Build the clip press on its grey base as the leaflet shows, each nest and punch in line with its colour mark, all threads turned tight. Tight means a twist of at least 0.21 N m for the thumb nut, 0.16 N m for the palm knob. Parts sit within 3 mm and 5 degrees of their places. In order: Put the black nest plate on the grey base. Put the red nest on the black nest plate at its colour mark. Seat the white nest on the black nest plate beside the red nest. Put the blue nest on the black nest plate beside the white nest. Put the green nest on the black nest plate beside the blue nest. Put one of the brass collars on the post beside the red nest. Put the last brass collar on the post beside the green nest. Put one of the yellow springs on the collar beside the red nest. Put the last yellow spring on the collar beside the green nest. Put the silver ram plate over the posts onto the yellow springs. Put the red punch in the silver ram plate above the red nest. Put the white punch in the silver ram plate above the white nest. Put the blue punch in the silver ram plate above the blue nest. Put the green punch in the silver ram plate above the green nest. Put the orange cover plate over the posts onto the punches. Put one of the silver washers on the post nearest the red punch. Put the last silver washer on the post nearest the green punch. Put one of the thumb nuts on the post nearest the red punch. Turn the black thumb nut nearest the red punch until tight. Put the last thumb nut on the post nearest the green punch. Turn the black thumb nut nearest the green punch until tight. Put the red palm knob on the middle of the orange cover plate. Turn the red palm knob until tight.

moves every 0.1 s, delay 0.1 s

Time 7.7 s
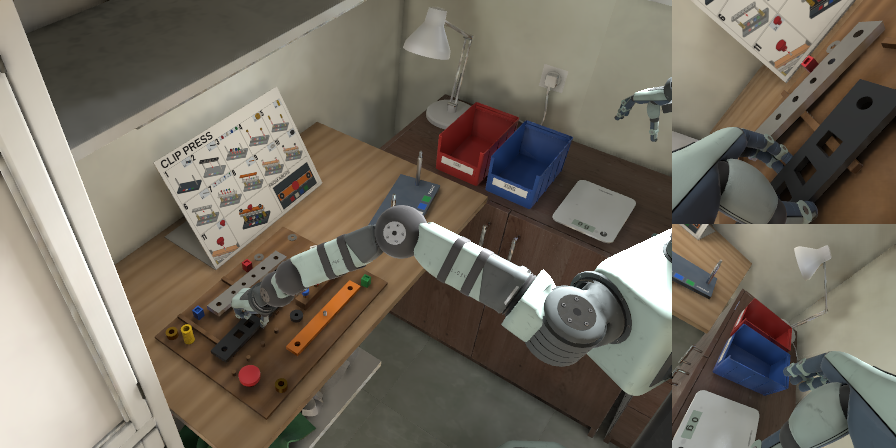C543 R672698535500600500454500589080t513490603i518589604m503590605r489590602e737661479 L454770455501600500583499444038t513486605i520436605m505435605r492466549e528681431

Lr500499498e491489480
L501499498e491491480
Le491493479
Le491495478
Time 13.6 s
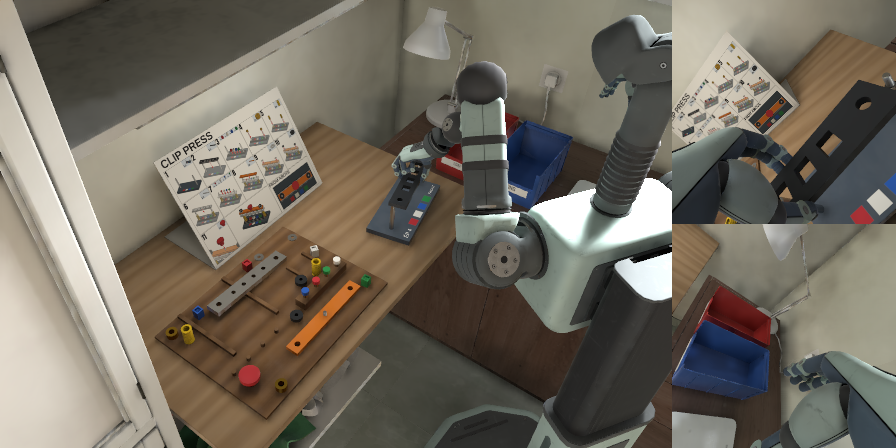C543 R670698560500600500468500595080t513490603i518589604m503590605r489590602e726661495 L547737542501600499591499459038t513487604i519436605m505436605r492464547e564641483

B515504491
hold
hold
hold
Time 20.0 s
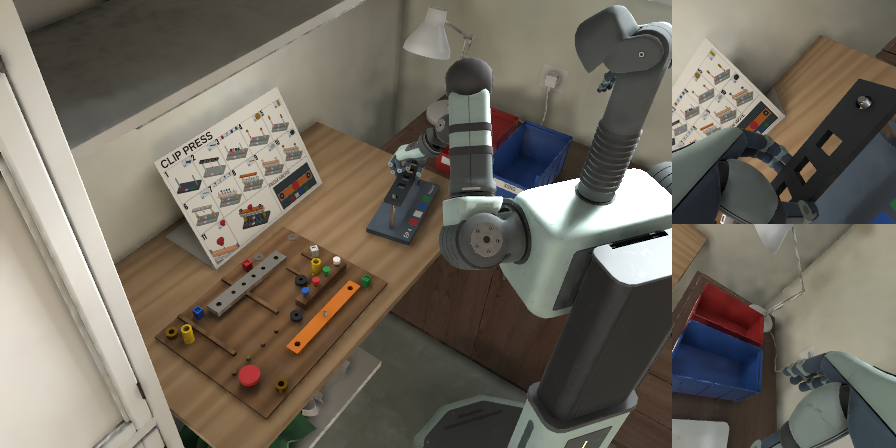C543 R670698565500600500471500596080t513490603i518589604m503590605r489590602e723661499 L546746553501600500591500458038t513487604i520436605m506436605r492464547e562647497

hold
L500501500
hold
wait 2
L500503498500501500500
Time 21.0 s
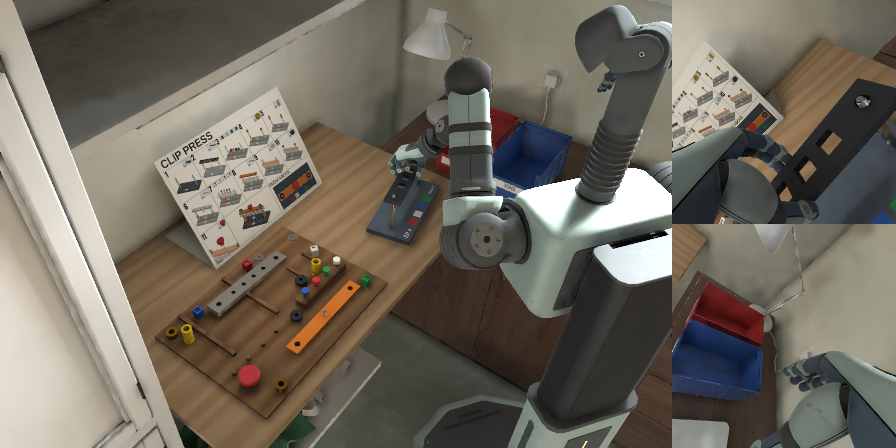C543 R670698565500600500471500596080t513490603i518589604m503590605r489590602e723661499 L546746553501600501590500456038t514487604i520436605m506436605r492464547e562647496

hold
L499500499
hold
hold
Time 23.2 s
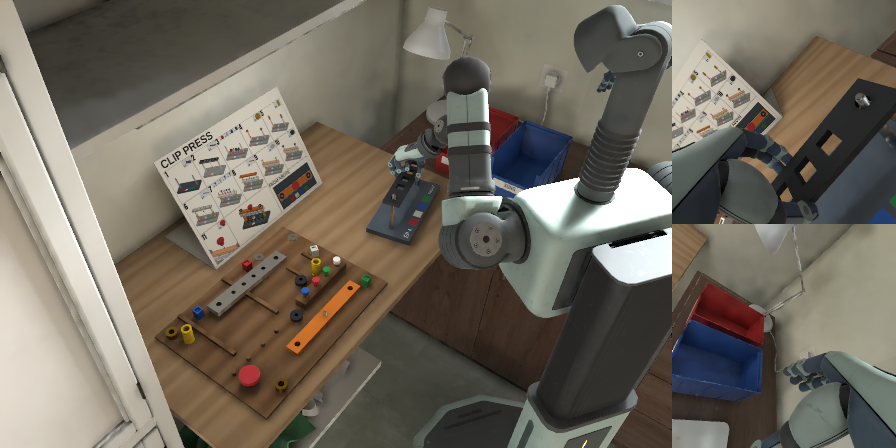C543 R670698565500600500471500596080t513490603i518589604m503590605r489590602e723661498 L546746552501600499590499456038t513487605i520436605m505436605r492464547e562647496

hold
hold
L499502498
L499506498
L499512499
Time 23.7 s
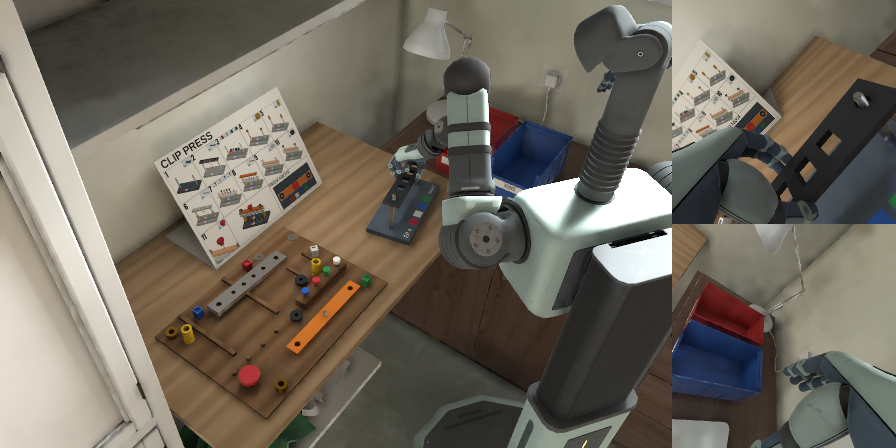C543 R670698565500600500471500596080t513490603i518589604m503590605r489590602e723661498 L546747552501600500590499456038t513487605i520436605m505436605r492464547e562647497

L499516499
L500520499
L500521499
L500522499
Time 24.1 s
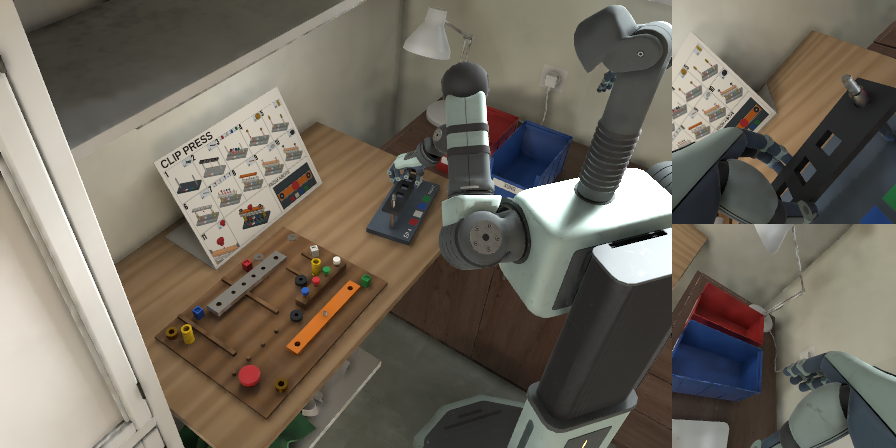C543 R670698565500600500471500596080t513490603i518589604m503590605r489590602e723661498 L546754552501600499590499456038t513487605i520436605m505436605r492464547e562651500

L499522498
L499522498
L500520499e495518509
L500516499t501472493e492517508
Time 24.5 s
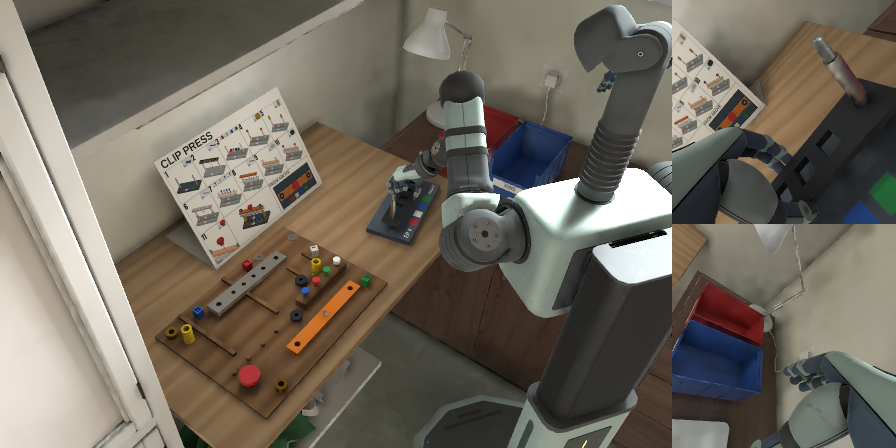C543 R670698565500600500471500596080t513490603i518589604m503590605r489590602e723661498 L546763552501600499590499456038t513487605i519436605m505436605r492464547e562658504

L499512498e493514506
L499507498e497509504
L499504499t501479495i500510498m500510497
Lt500493499i500503499m500503499
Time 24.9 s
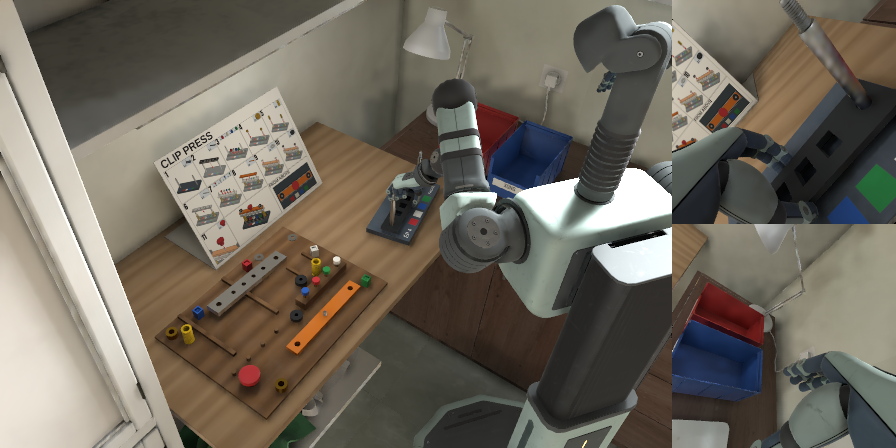C543 R670698565500600500471500596080t513490603i518589604m503590605r489590602e723661498 L546769552501600499590499456038t513487605i519436605m505436605r492464547e559664506

L500500499t500501500i500499500m500499500
hold
Li500499500m500499500
Lt500500499i500499500m500499500
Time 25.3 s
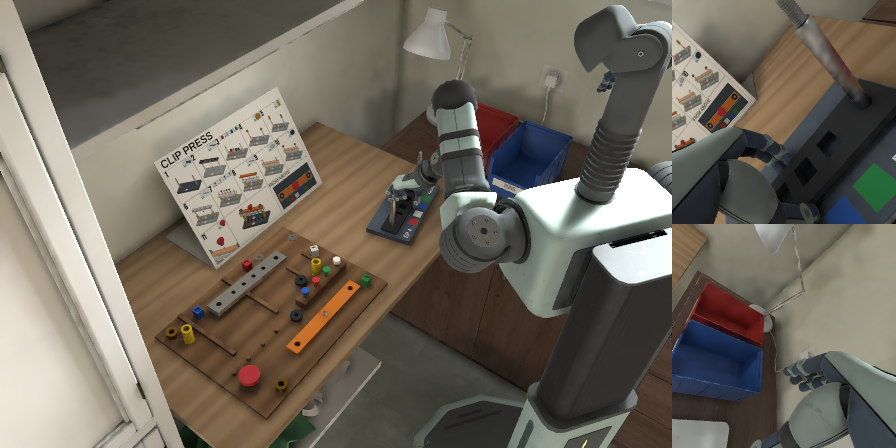C543 R670698565500600500471500596080t513490603i518589604m503590605r489590602e723661498 L546770552501600499590499456042t513489605i520435605m505435605r492464547e560664507

Lt500502500i500497500m500497500
Lt500506500i500494500m500493500r500501502
Li500494500r500502505
Lt500503500m500496500r500502505
Li500499500r500501505
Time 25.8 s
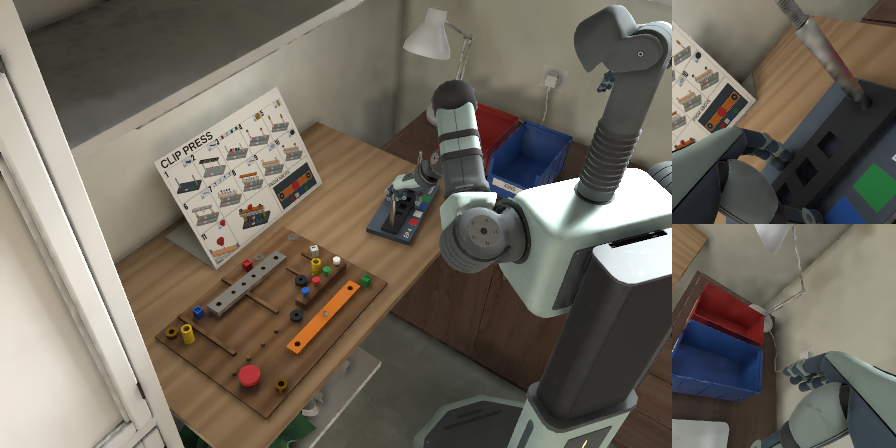C543 R670698565500600500471500596080t513490603i518589604m503590605r489590602e723661498 L546769552501600499590499456053t513494604i520428605m505428605r492466550e559664507

Lt500499500r500500504
Lr500500503
Lr500500502
hold
L499498498
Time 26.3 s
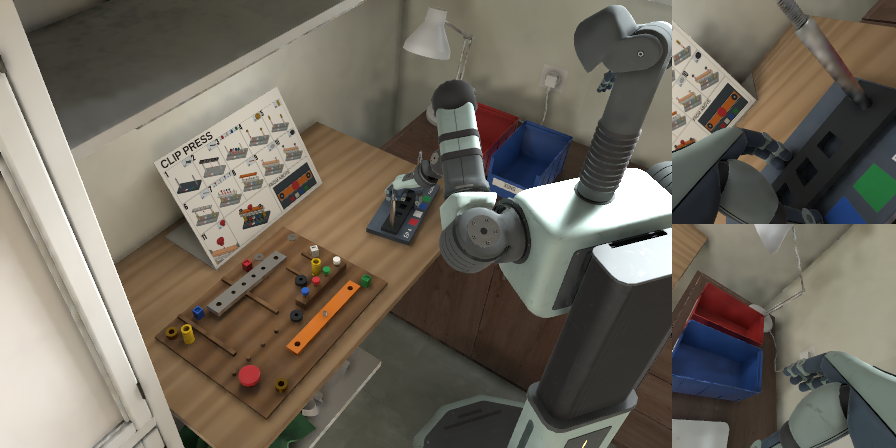C543 R670698565500600500471500596080t513490603i518589604m503590605r489590602e723661498 L546769552501600499590499456053t513494604i520428605m505428605r492466555e559664507

L499492498
L499483499
L499469499
L500457498
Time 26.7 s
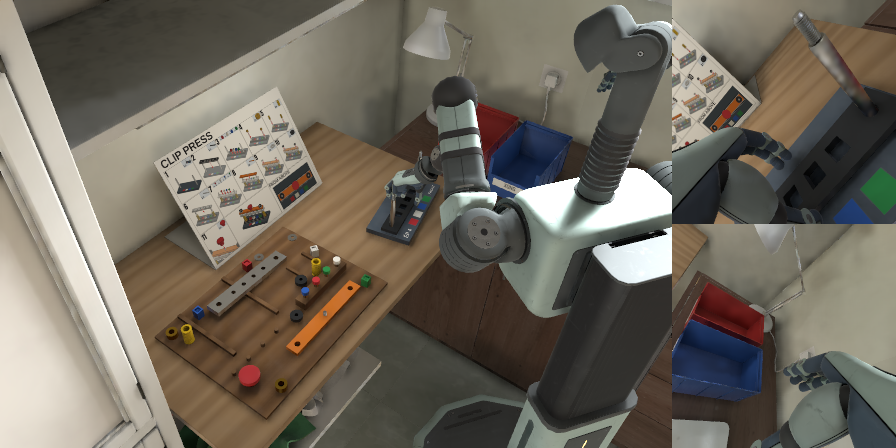C543 R670698565500600500471500596080t513490603i518589604m503590605r489590602e723661498 L546763553501600500590499456053t513494604i520428605m505428605r492466555e559659504

L499448498
L499446498
L495449496500499500500
L490458493500497500500t500498500i500502500m500502500
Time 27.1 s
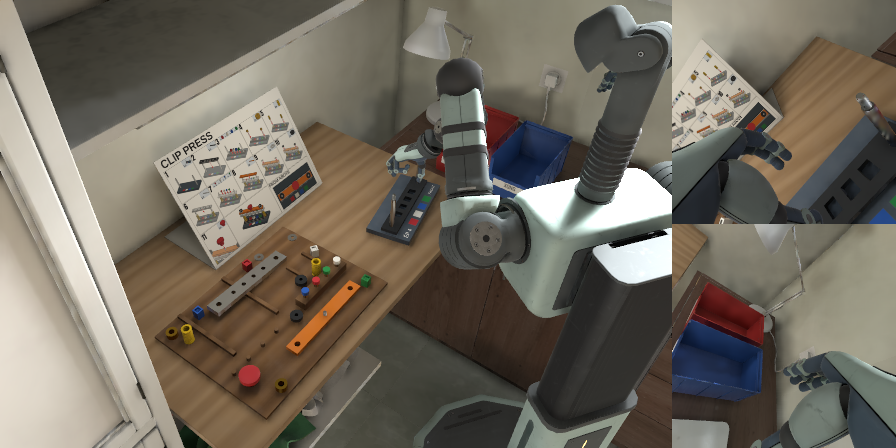C543 R670698565500600500471500596080t513490603i518589604m503590605r489590602e723661498 L546741552501600500590499456053t513494604i520428605m505428605r492466555e558644494

L479473488499493500500t500495500i500503500
L468488482498488500500t500498500i500502500m500501500
L458501477498485500500t500497500i500502500m500502500
L453509474498484500500t500490499i500506500m500506499r500500498
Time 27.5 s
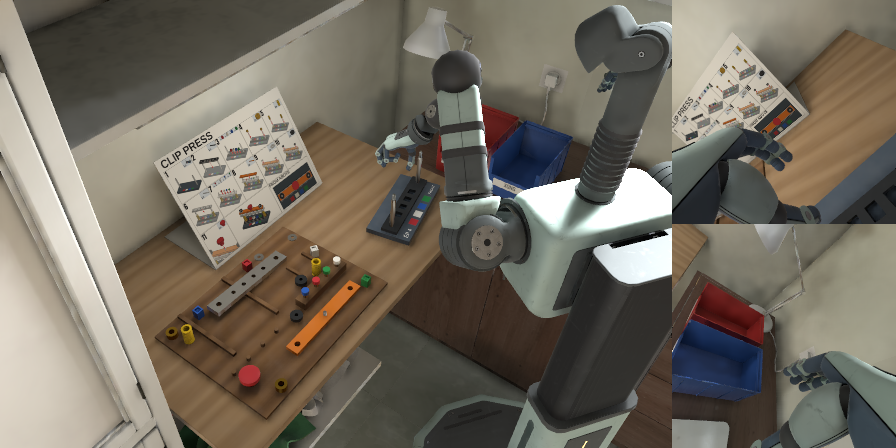C543 R670698565500600500471500596080t513490603i518589604m503590605r489590602e723661499 L534734545501600498595498470048t513491604i520430605m505429605r492466555e552640489

L452511473498483501500t500498500i500502500m500503500r500500501
L451511472498482501500t500495500i500503500m500503500r500499500
L452511472499483500500t500501500r500500501
L452511472499483500500
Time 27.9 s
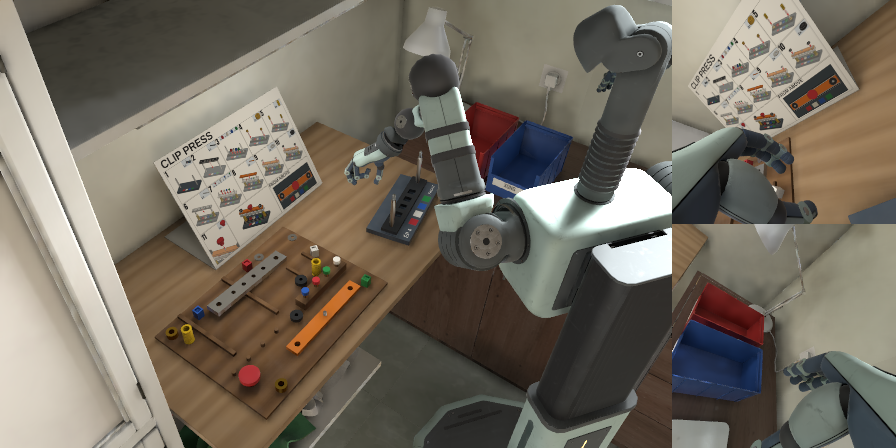C543 R670698565500600500471500596080t513490603i518589604m503590605r489590602e723661498 L514739535502600496600498494038t513485604i520434605m505434605r492466555e542642489

L451511473498483501500t500499500m500501500
L452511473498483501500t500491499i500504500m500504499r500500499
L452511473498483500500t500498500i500503500m500503500r500500501
L452511473498483499500t500495500i500503500m500504500r500500499
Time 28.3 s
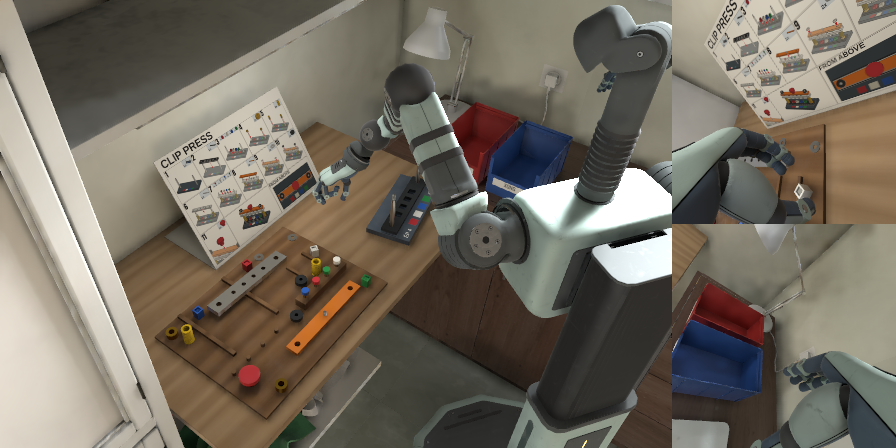C543 R670698565500600500471500596080t513490603i518589604m503590605r489590602e724661498 L496744525502600494599499516032t513482604i520437605m505436605r492466555e534645488

L452511472498483499500t500502500i500501500m500500501r500500501
L452511472499483500500t500498500i500501500m500501500
L452511473499483500500t500492499i500505500m500504499r500500499
L452511472498483500500t500501500i500499500m500501500r500499500
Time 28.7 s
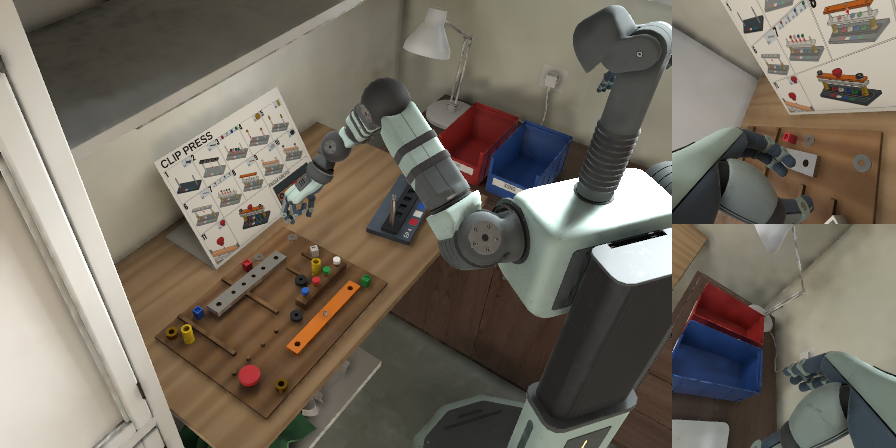C543 R670698565500600500471500596080t513490603i518589604m503590605r489590602e724661498 L476748514505600492592498540030t513481604i520439605m505438605r492466556e523652487

L452511473498483500500t500496500i500502500m500503500r500500499
L453511473499483499500t500503501m500501501r500500501
L457513475499484499500m500501500
L463515478499487500500
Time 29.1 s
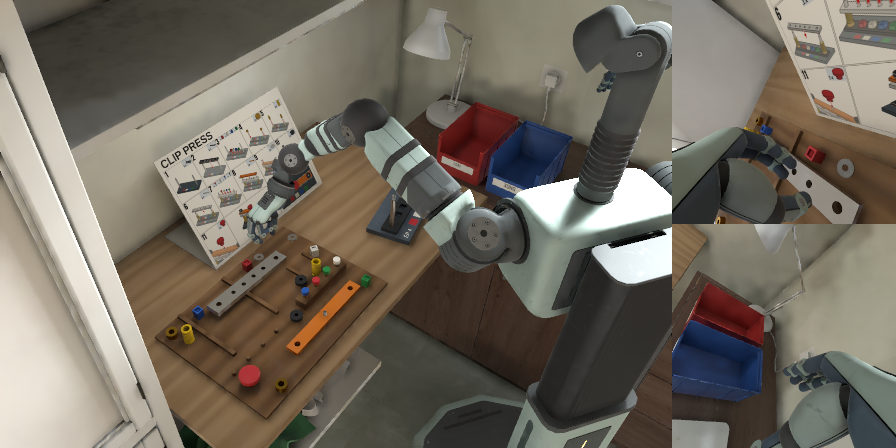C543 R670698565500600500471500596080t513490603i518589604m503590605r489590602e724661498 L456753503509599492579498562025t513478604i520441605m505441605r492466555e514662487

L474519484499491500500t500502500
L485522491500495500500
L494519496
L499513498500499501500
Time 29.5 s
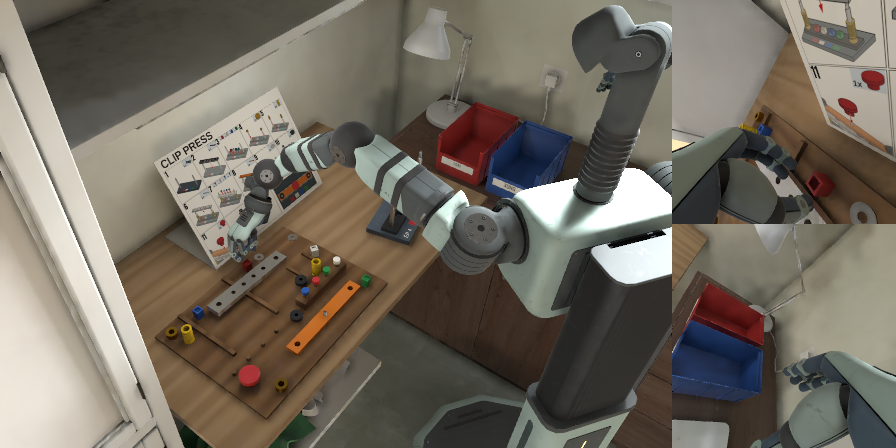C543 R670698565500600500471500596080t513490603i518589604m503590605r489590602e724661498 L446762498510599491571499571027t513481604i520441605m505441605r492466556e509676488

L501506499
hold
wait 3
L501499499
L502499499
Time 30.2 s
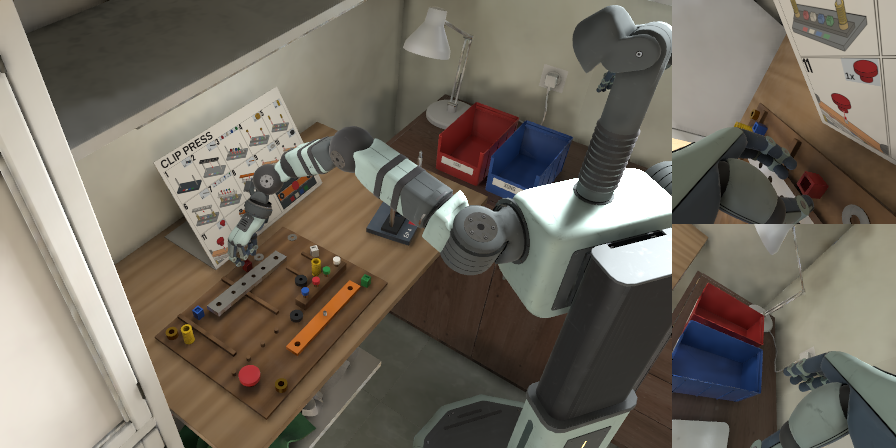C543 R670698565500600500471500596080t513490603i518589604m503590605r489590602e724661498 L446764498509599491570500571027t513481604i520441605m505441605r492466556e509679489

L503499500
hold
hold
hold
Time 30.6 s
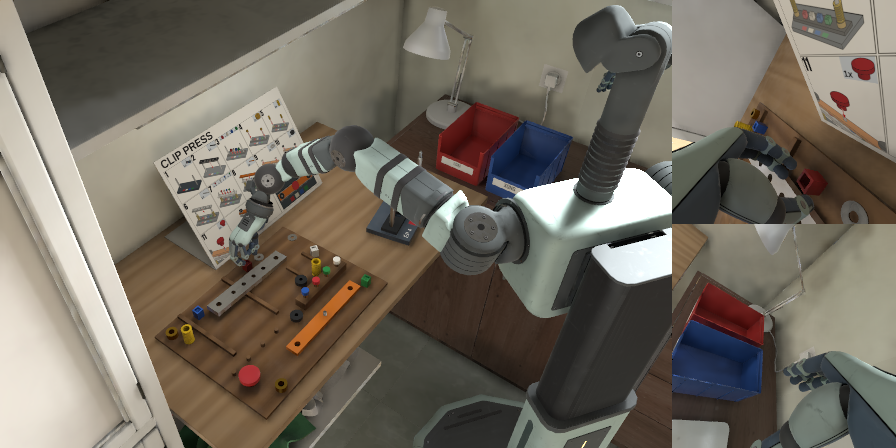C543 R670698565500600500471500596080t513490603i518589604m503590605r489590602e724661498 L447764498509599491570500571027t513481604i520441605m505441605r492466556e509679489

L499500498500499500500
L499503498501496500500
L499505498501495500500
L499505498500496500500
L500505498500498500500
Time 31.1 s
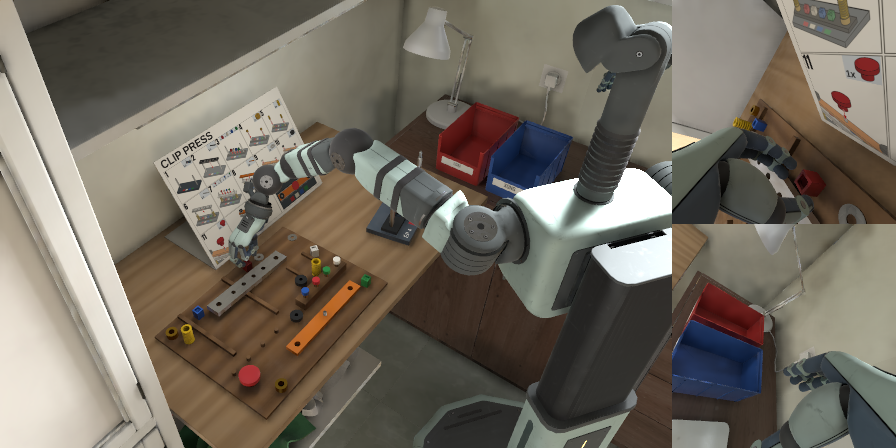C543 R670698565500600500471500596080t513490603i518589604m503590605r489590602e724661498 L446766498510599492567499574027t513481604i520441605m505441605r492466556e509682489

L500505498
L500505499
L501505499
L501505499
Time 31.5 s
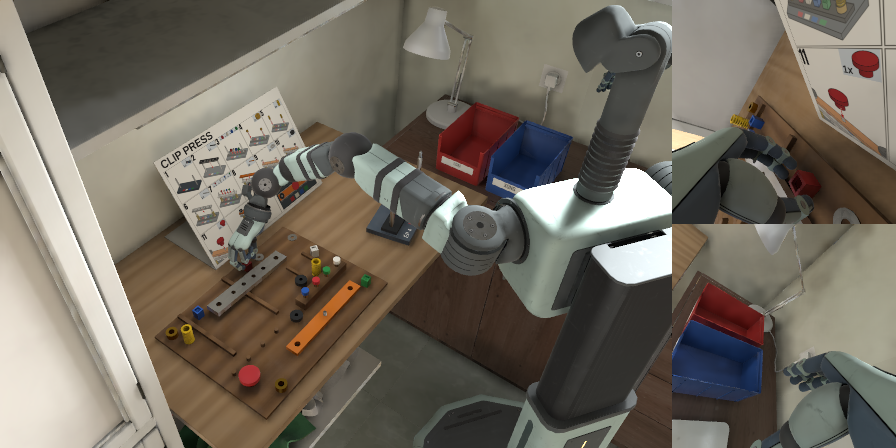C543 R670698565500600500471500596080t513490603i518589604m503590605r489590602e724661498 L446768498510599492566499575027t513481604i520441605m505441605r492466556e509683489

L500503499
hold
hold
Lt500498500i500501500m500502500
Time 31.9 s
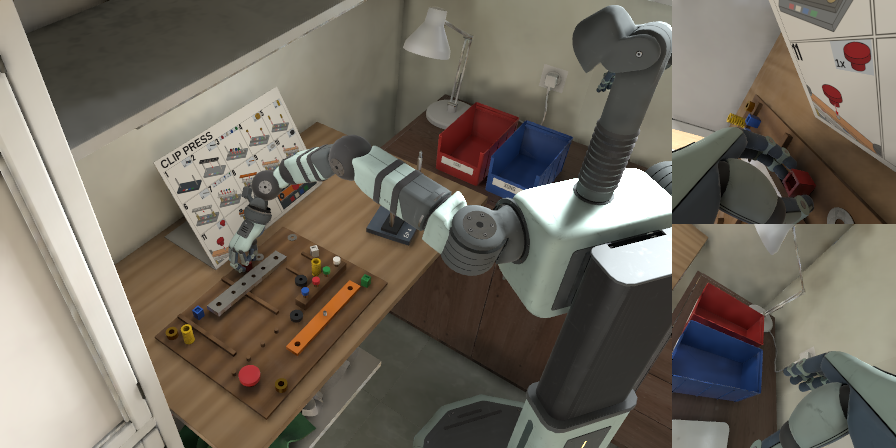C543 R670698565500600500471500596080t513490603i518589604m503590605r489590602e724661498 L446769498510599492566499575027t513481604i520441605m505441605r492466556e509685490

Lt500495500i500504500m500505500
Li500504500
Lt500495500i500504500m500505500
Lt500496500i500504500m500505500
Lt500496500i500504500m500505500
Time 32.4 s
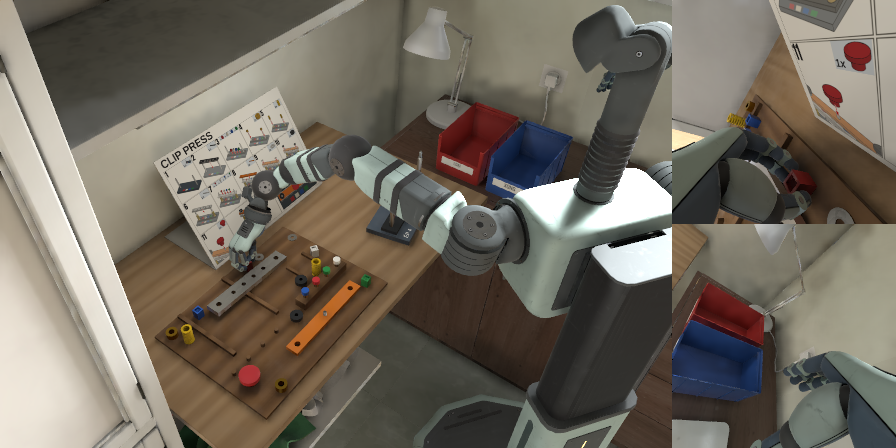C543 R670698565500600500471500596080t513490603i518589604m503590605r489590602e724661498 L446769498510599492566499575017t513476605i520446605m505446605r492466556e509685490

Lt500501500i500505500m501500500
Lt500495499i500501500m500502499r500500499
Lt501488497i499503499m500504498r500500498
Lt502482494i499505498m499507497r500500497
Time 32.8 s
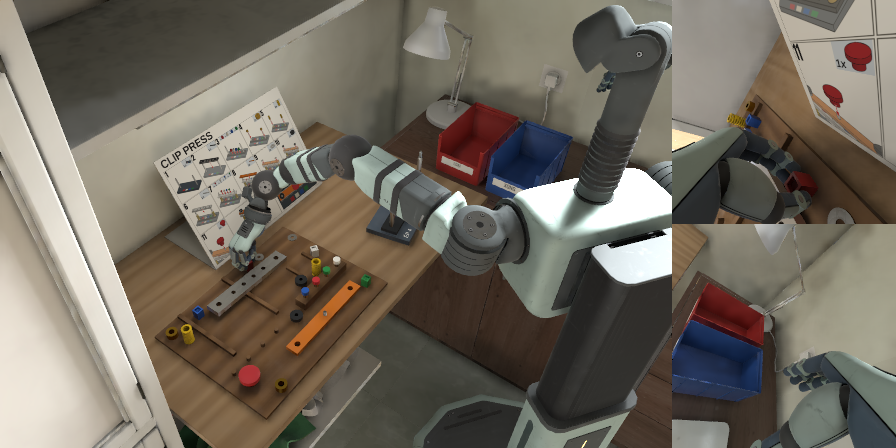C543 R670698565500600500471500596080t513490603i518589604m503590605r489590602e724661498 L446769498510599492566499575016t513476605i520448606m506448605r492466556e509685490

hold
Li499509497m499509496r500500498
Lt501485495r500500498
Lr500500498
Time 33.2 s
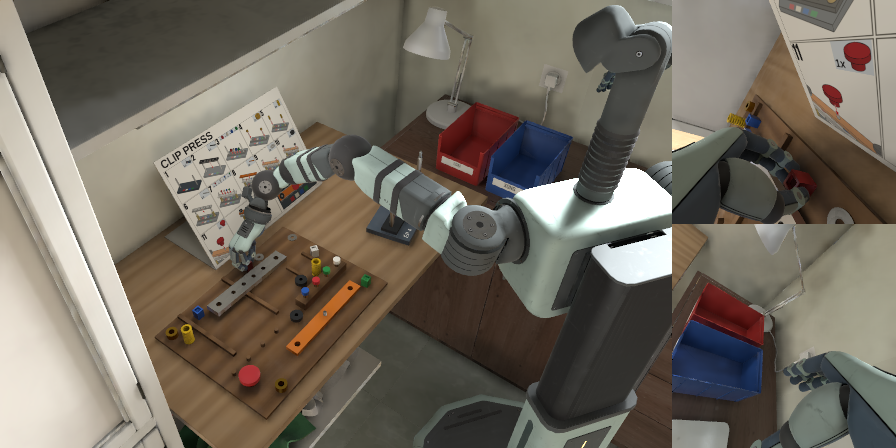C543 R670698565500600500471500596080t513490603i518589604m503590605r489590602e724661498 L446769498510599492566499575013t513473604i520447606m505448605r492466553e509685490

hold
L501499499r500500498
L501497499
L501493499
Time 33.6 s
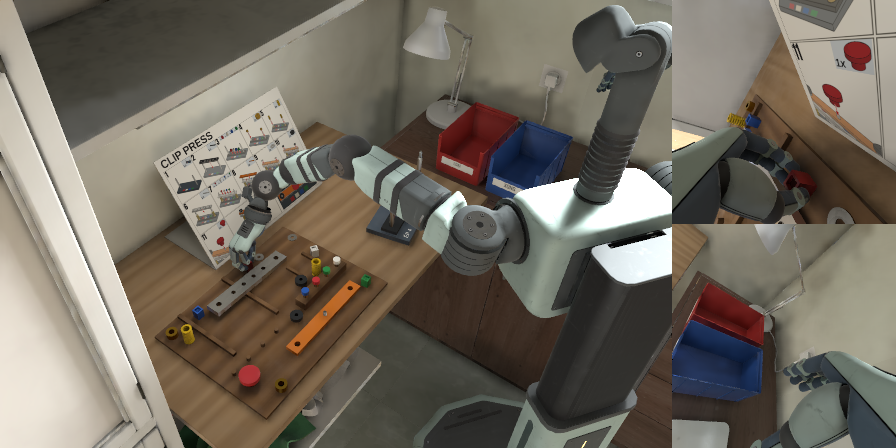C543 R670698565500600500471500596080t513490603i518589604m503590605r489590602e724661498 L446769498510599492566499575013t513473604i520447605m505448605r492466550e509684490

L501485499500499501500r500499498
L501478499500500501500
L505472501500502500500
L511470503500504500500
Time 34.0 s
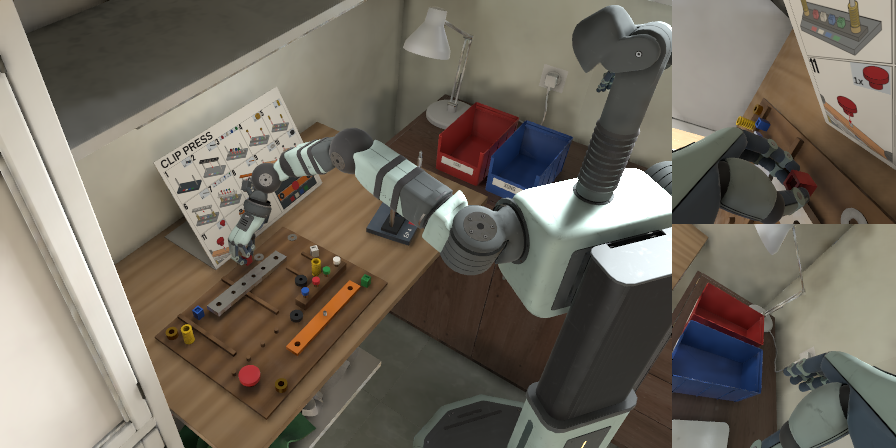C543 R670698565500600500471500596080t513490603i518589604m503590605r489590602e724661498 L447761498509599492567499574013t513473604i520448605m505448605r492465548e509678489

L521471507500507500500r500499499
L530474512500511500500
L538479517500515500500
L544484520500517500500
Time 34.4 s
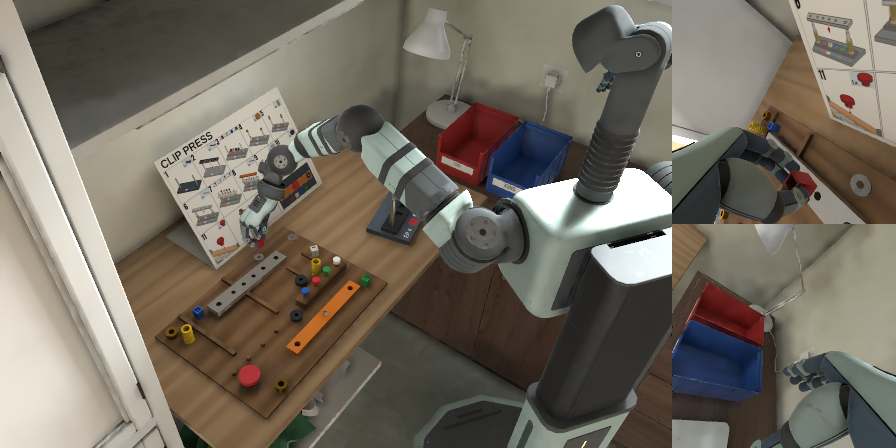C543 R670698565500600500471500596080t513490603i518589604m503590605r489590602e724661498 L456751502508599492575499566013t513473604i520448605m505448605r492464547e513666487

L549487522500519500500
L550488522499519500500
L550488522499519500500
L550489522500519500500e522482501
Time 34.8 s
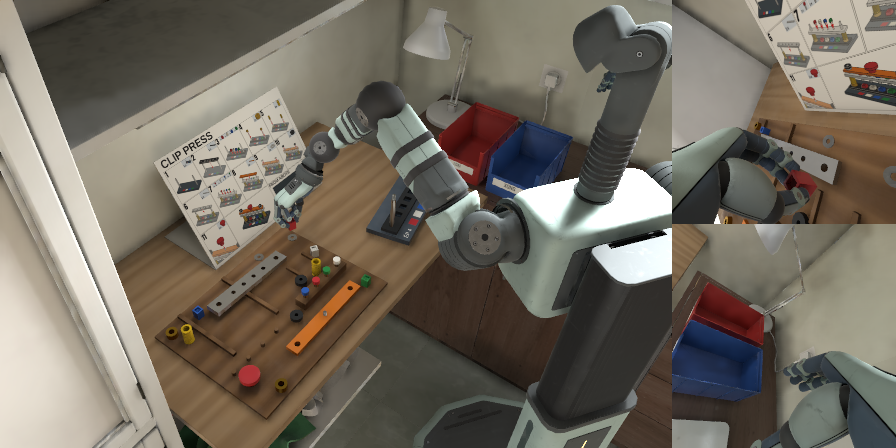C543 R670698565500600500471500596080t513490603i518589604m503590605r489590602e723661498 L479745512505599489592500540013t513473604i520448605m505448605r492464547e524651487

L549489521500519499500
L548489521500519499500
L549488522500520500500
L550488522500520500500
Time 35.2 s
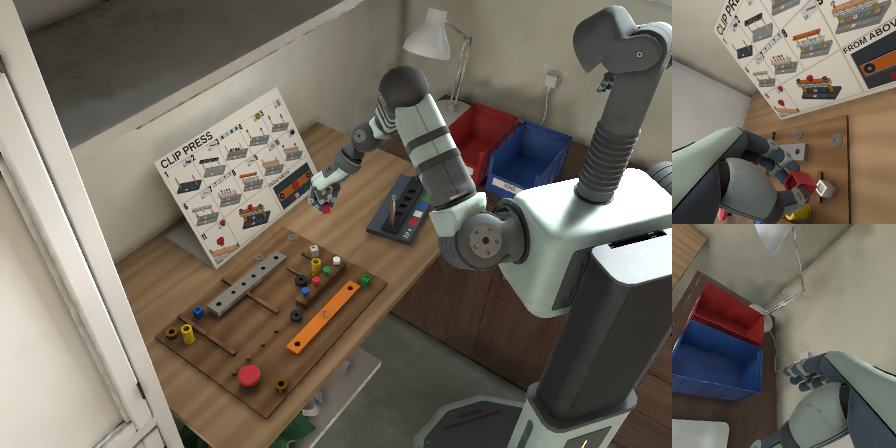C543 R670698565500600500471500596080t513490603i518589604m503590605r489590602e723661498 L499741522501599488599500513013t513473604i520448605m505448605r492464547e534644487

L550488522500519500500
L549489521500519499500
L549489521500519499500
L548489521500519500500
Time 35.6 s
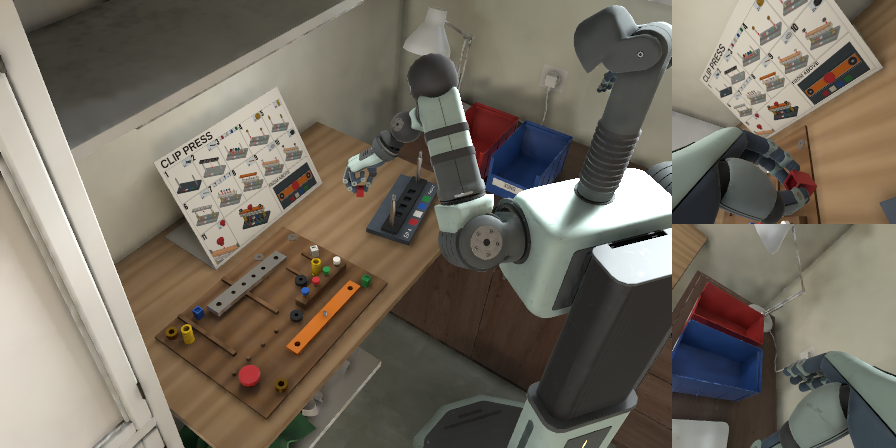C543 R670698565500600500471500596080t513490603i518589604m503590605r489590602e723661498 L520736531498599488599500484013t513473604i520448605m505448605r492464547e547639487

L545492520500518500500
L541496518500516499500
L533503514500513499500
L524511510500510500500
